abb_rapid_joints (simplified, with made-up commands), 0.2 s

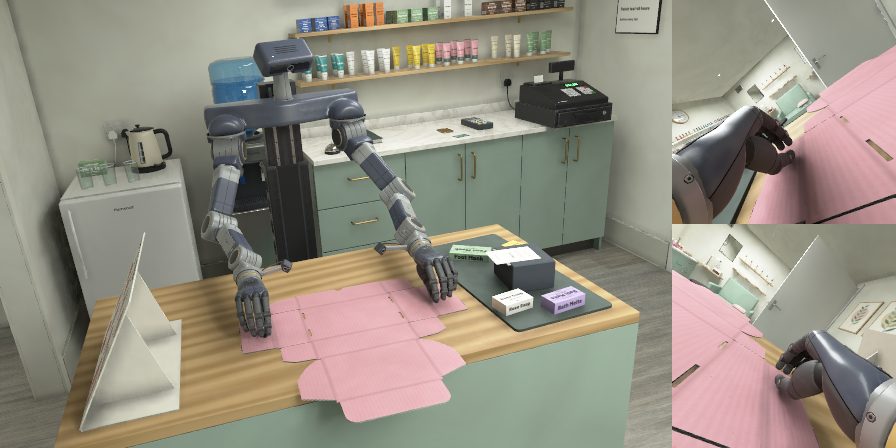R joints 15 55 -39 39 -9 -13 41, 822 -221 883, 65 -1 -76, 76 -1 65, 6, tips 13 36 123, 21 57 125, 4 57 125, -12 58 122, -28 60 109. L joints 16 58 -50 37 -13 -13 55, 825 203 883, 65 -1 -76, -76 1 -65, 6, tips 16 -36 124, 21 -57 125, 4 -58 125, -12 -58 122, -28 -60 109. Torso joints 528. Base. Camera 1957 -285 1555, -91 20 -35, 25 97 -8
T_ROB_R: MoveAbsJ [15.3,54.8,-38.5,38.8,-9.1,-12.6,40.8], v10, fine, tool0;
T_ROB_R: g_MoveTo 6.3;
T_ROB_R: Set_thumb [13.4,36.2,123.5];
T_ROB_R: Set_index [20.9,57.5,125.3];
T_ROB_R: Set_middle [3.8,57.5,125.2];
T_ROB_R: Set_ring [-12.1,57.8,121.6];
T_ROB_R: Set_little [-27.6,60.1,109.1];
T_ROB_L: MoveAbsJ [16.3,58.0,-49.9,37.2,-13.1,-12.7,55.5], v10, fine, tool0;
T_ROB_L: g_MoveTo 6.1;
T_ROB_L: Set_thumb [16.4,-36.3,124.0];
T_ROB_L: Set_index [21.0,-57.2,125.4];
T_ROB_L: Set_middle [4.1,-57.5,125.3];
T_ROB_L: Set_ring [-12.4,-58.2,121.7];
T_ROB_L: Set_little [-27.7,-59.9,109.3];
Set_torso [528.1];
Set_base [0.0,0.0,0.0];

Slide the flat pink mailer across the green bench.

T_ROB_R: MoveAbsJ [14.7,55.0,-38.1,37.2,-9.5,-12.1,41.0], v40, fine, tool0;
T_ROB_R: g_MoveTo 23.7;
T_ROB_R: Set_thumb [14.1,18.3,127.0];
T_ROB_R: Set_index [20.9,57.4,125.3];
T_ROB_R: Set_middle [3.9,57.1,125.5];
T_ROB_R: Set_ring [-12.1,57.7,121.6];
T_ROB_L: MoveAbsJ [15.5,58.0,-48.9,35.3,-14.4,-12.0,56.0], v50, fine, tool0;
T_ROB_L: g_MoveTo 24.9;
T_ROB_L: Set_thumb [12.5,-17.3,127.0];
T_ROB_L: Set_index [21.0,-57.1,125.3];
T_ROB_L: Set_middle [4.2,-57.5,125.5];
T_ROB_L: Set_ring [-12.5,-58.1,121.7];
Set_torso [527.3];
Set_base [0.0,0.1,0.0];
